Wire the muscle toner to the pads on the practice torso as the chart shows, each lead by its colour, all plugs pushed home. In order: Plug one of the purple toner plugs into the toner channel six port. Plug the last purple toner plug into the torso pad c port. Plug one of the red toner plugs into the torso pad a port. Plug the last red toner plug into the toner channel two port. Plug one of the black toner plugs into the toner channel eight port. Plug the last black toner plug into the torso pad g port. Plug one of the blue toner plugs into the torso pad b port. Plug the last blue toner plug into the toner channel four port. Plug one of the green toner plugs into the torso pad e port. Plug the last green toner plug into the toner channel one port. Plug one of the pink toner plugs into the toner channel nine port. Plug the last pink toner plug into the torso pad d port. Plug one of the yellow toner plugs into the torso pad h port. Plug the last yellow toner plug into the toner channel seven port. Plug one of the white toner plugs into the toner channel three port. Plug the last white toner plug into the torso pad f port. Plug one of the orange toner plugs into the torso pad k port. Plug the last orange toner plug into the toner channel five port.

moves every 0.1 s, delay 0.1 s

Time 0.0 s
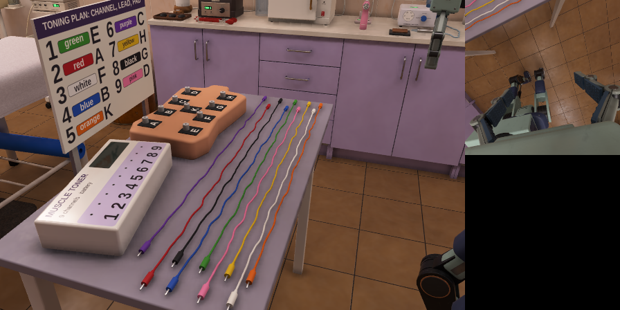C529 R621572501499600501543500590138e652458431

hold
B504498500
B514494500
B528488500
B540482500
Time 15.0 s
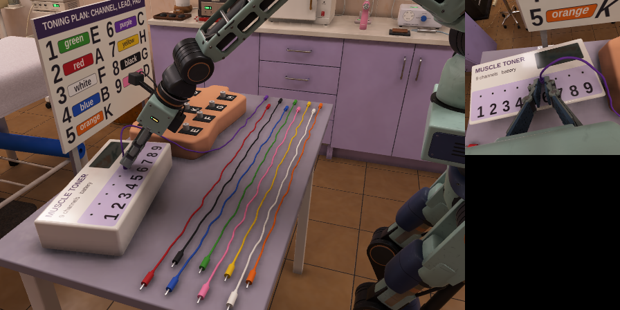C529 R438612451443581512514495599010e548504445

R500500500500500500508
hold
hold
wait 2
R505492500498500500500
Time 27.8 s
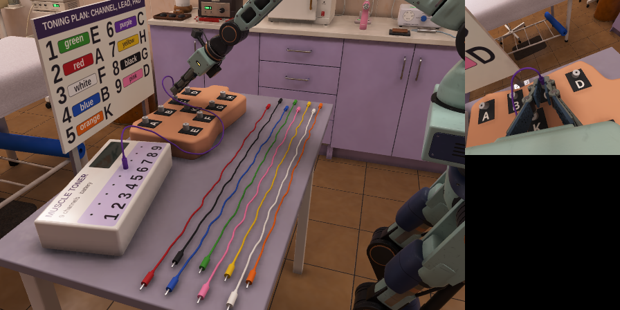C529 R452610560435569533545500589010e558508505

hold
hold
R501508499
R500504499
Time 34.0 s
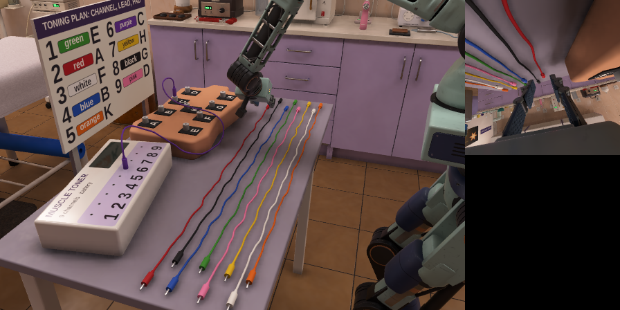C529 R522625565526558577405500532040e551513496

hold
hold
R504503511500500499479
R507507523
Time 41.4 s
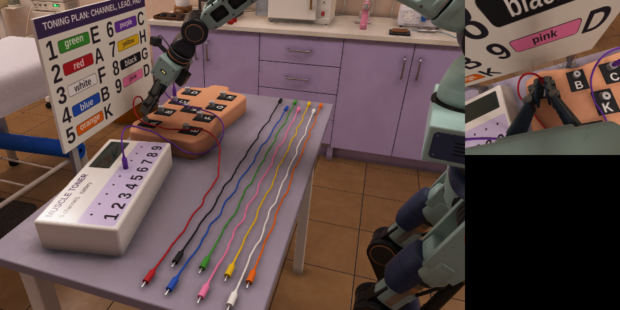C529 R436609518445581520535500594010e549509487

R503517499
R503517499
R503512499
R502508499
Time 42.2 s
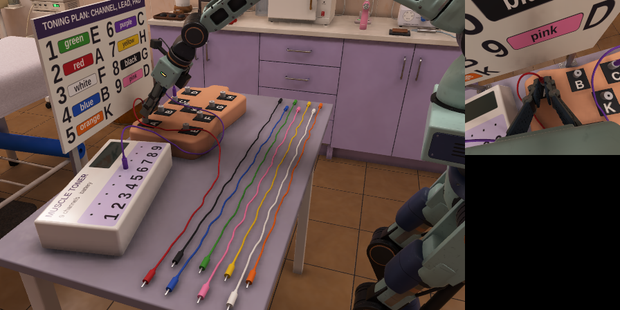C529 R436610518446581520535500594010e548510486

hold
R500499500500500500510
R500499500500500500508
hold
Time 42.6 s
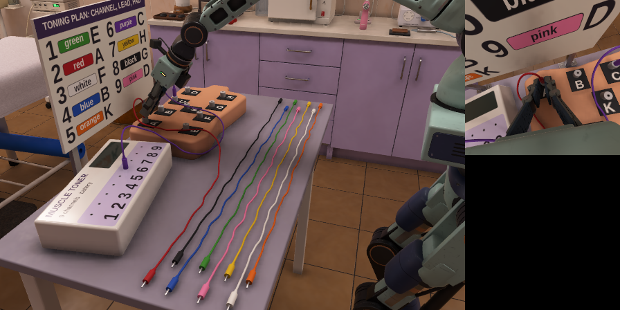C529 R436610518446582520535500594015e548510487

hold
R500500500
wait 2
R505492498
R511484495500501499521
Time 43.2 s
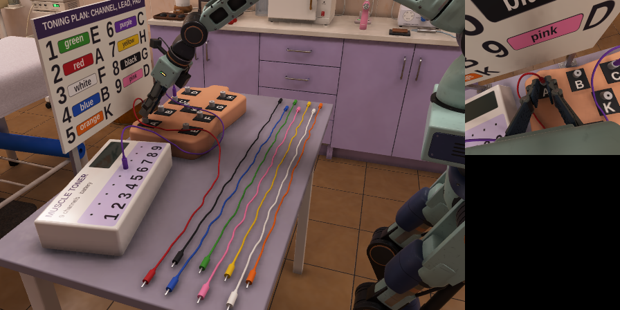C529 R436610518446582520535500594019e548510487

R516475489499503497500
R519472483498506494500
R519471476496509492500
R519474468495511490500e506483481
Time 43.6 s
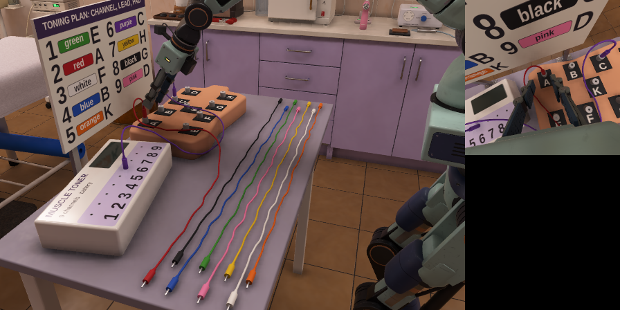C529 R443599512451585522541500591040e552500482

R519480463494512488500
R519484460493513487500
R518488457493513488500
R518491455492514488500
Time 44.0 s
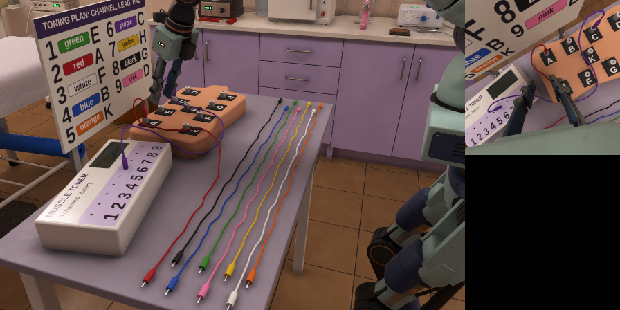C529 R452590496470593520556501583040e554495474

R518494454491514488500
R517497454490514489500
R516498454490514489500
R515498453489514490500
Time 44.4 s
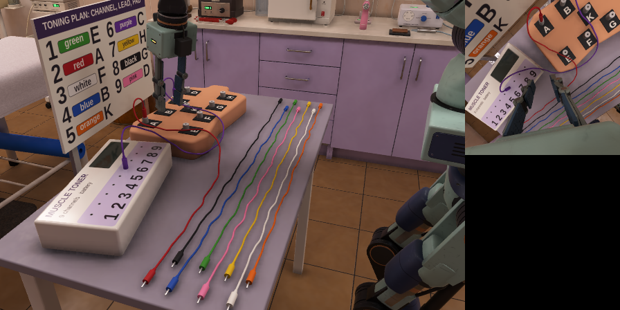C529 R459588477488599512572501569040e552496467

R514499453489513491500
R513499455489513491500
R512500455488514491500
R510499455487514493500
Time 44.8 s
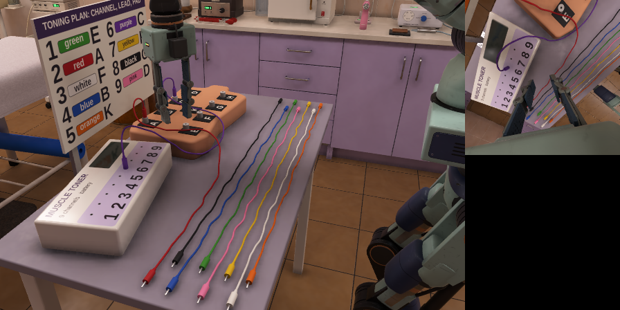C529 R465587457503600496585500553040e549500463

R509499455487513494500
R508499456487513494500
R507500455487514494500
R506501456486514495500
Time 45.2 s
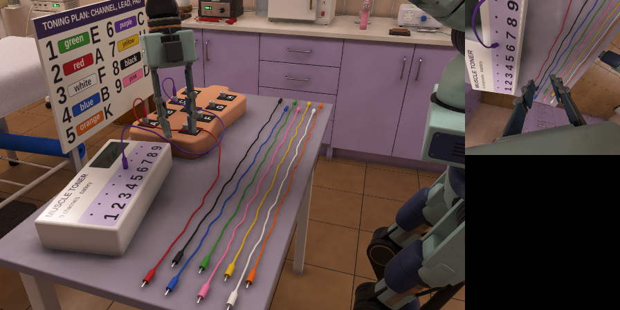C529 R469587438509597476594500535040e548502462

R504503459486513497500
R502505462486514497500
R501509464486514498500
R500513467486514499500
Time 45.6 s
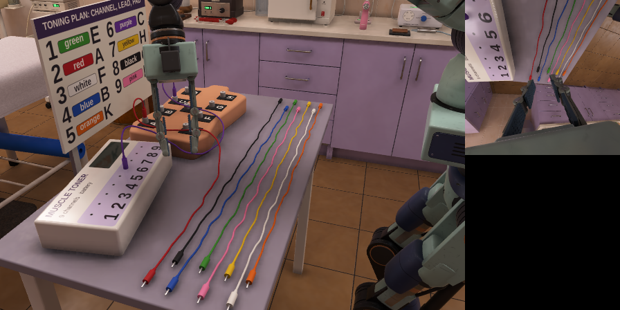C529 R471589420507589456599499515040e548501462

R499518471485514500500
R497523475485514500500
R495530481486514501500
R493536485486513502500
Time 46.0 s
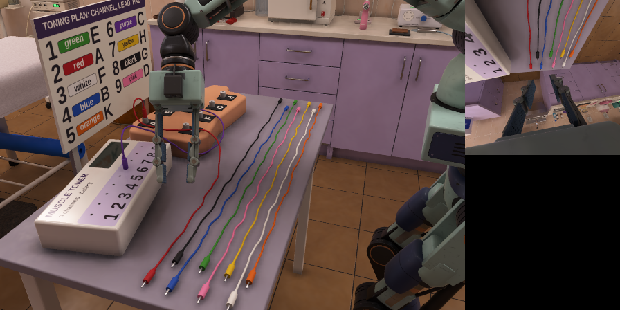C529 R470597408497578437600499495040e548502467

R492542488486513503500
R490543491487513503500e489538533
R490541494489512503500e491541532
R491536497491510503500e493539526
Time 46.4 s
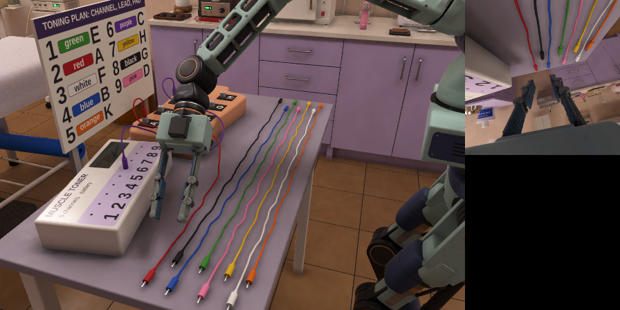C529 R466615403482564425597499476040e544514477

R494526498494506503500
R496516499497504502500
R498508500
R500504500
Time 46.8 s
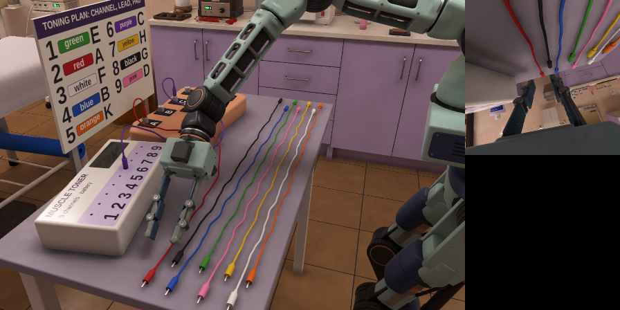C529 R464624402474558423595499468040e541527485

R499502500500500501500
hold
hold
hold
R498503492500500500479
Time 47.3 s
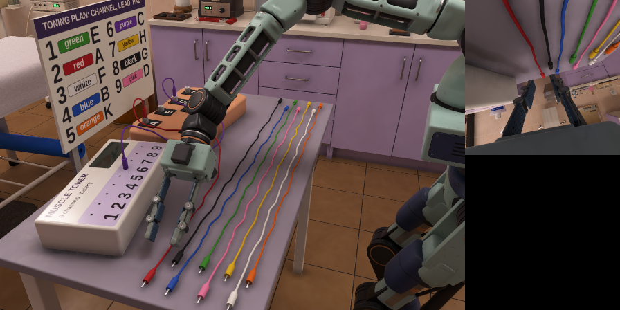C529 R463625402474557423595500468040e541528485

R495506483
R493508478500501500500
R492507479
R493508481
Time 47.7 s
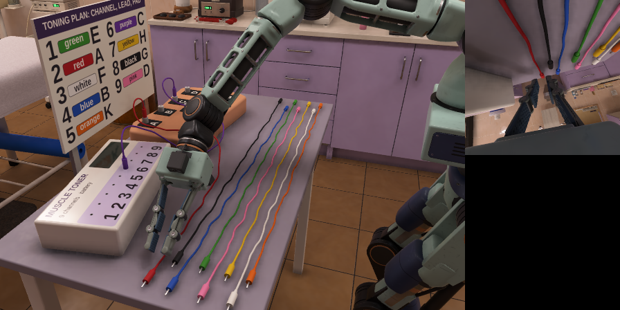C529 R462627396473557423595500468018e539531481

R494510484500501500500
R497512490
R499511497
R500506500
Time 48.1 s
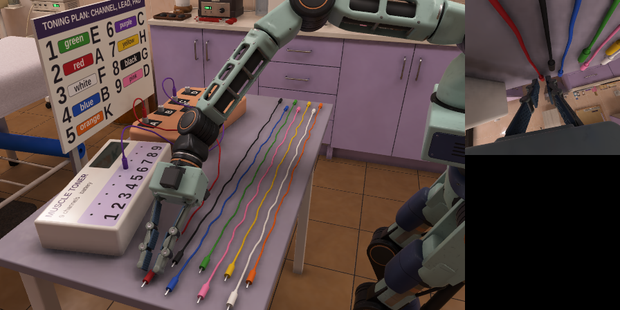C529 R459632389473557423594500467019e537536475

hold
R500503500
hold
R500503500500500499481
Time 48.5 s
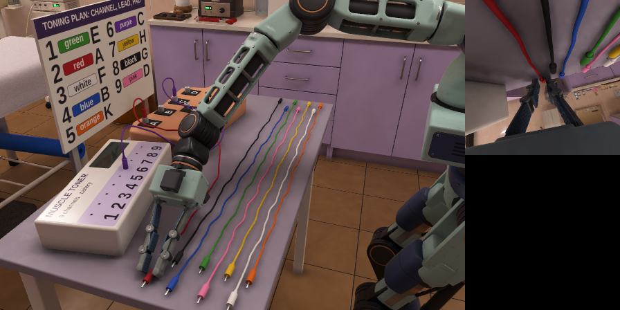C529 R459632389472557423594500467018e537537475

hold
hold
hold
hold
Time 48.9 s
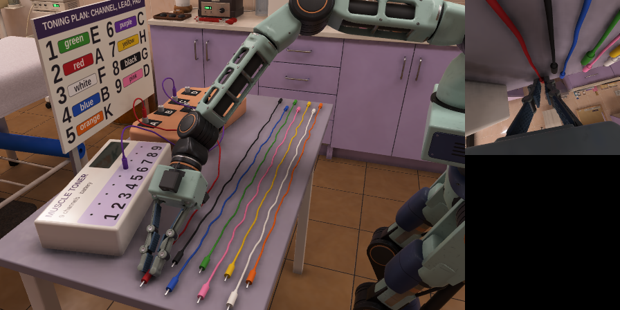C529 R459632389472557422594500466011e537538475

hold
hold
hold
R506495501502497499500
R511487503504494498500
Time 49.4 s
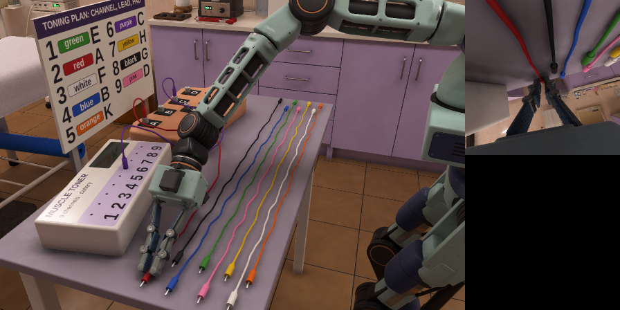C529 R459632389473557422594500467010e537538475

R512478505507492498500
R513477507509489498500
R514476507511486498500
R514476507512485498500
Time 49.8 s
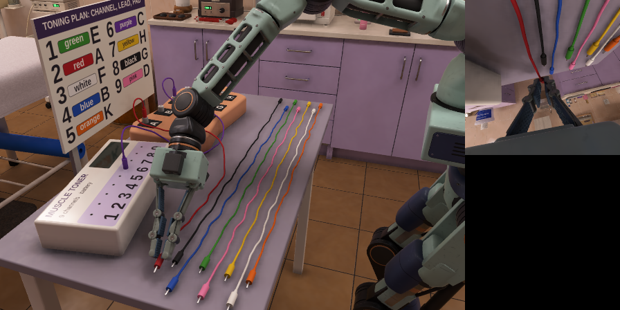C529 R465624391484566426598500480010e539526471

R513476507512485498500
R513476507512484498500
R513477506513484499500
R512476506513484501500
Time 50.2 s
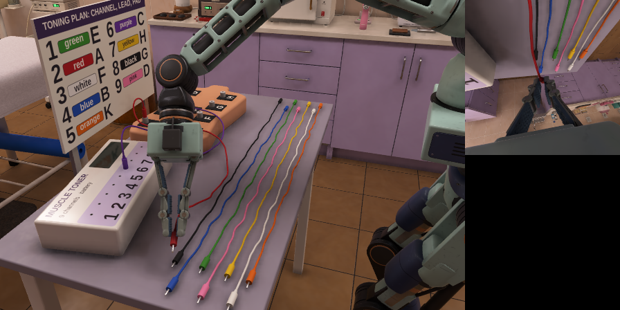C529 R470613394501578437600500502010e541516461

R511476505512484501500
R510477506512484502500
R509478505512484502500
R509477504512484503500
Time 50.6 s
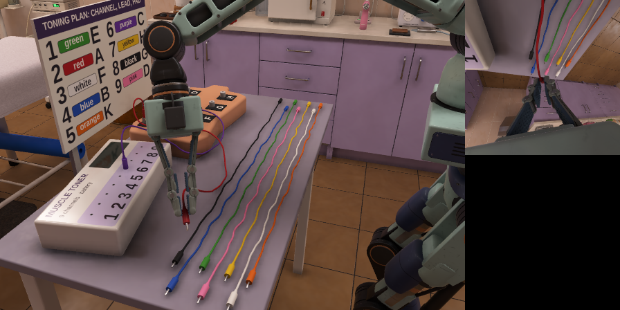C529 R475603397511588454597500525010e544509452

R507477504512484504500
R506477503511484505500
R504479504511485505500
R502480504511485505500
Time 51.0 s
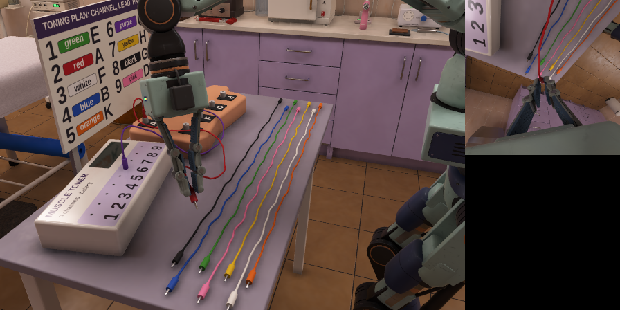C529 R478593398514595473588501547010e548505445

R499482504511485506500
R497484505510485507500
R495486507509484508500
R493488508509484508500
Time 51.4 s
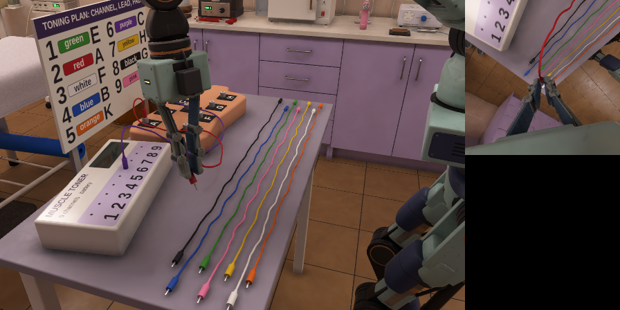C529 R477586400508599490575500566010e551501438

R491491509508485509500
R488493510508485510500
R486494511507485510500
R483497512507485510500
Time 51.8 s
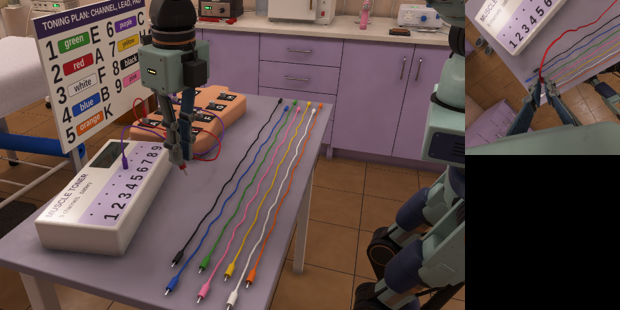C529 R473582404495600503558500581010e555497436

R479499514506485510500
R477501513505485511500
R475501513505484512500
R475502513504484512500
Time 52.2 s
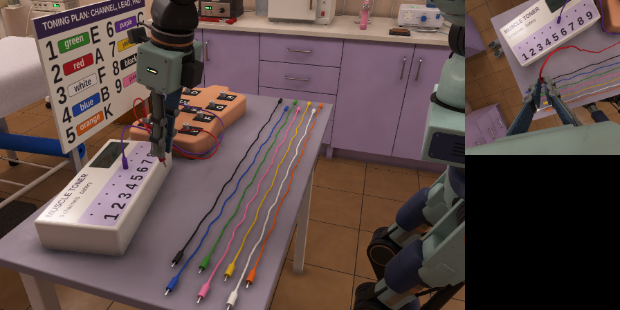C529 R464582410478597509538500592010e557494436

R473503513503485512500
R471504513503485512500
R470507511502485512500
R470510510501485512500
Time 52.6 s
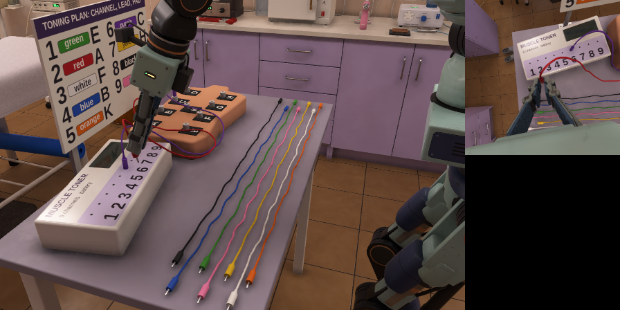C529 R452583416460591507516500599010e558492439

R468516507500487511500
R468522505500489510500
R472528501500491507500
R478531499499494505500
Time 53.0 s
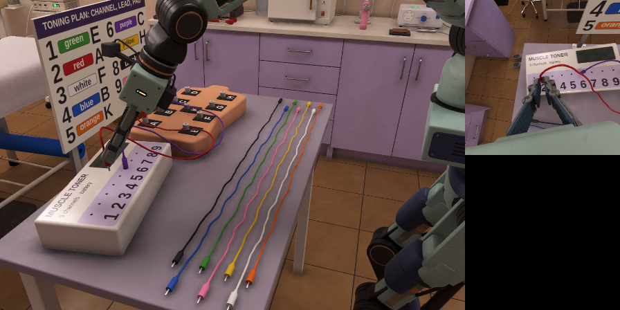C529 R438591418446584499497500600010e553497443

R486531498
R492530499499499502500
R497522499
R499514500
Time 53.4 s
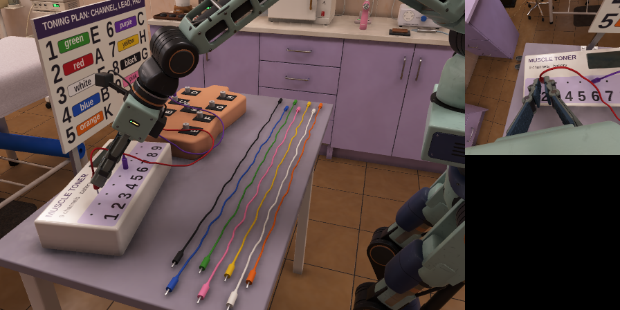C529 R433603418443582496493500600010e547506444

R500506500
R500503500
hold
hold
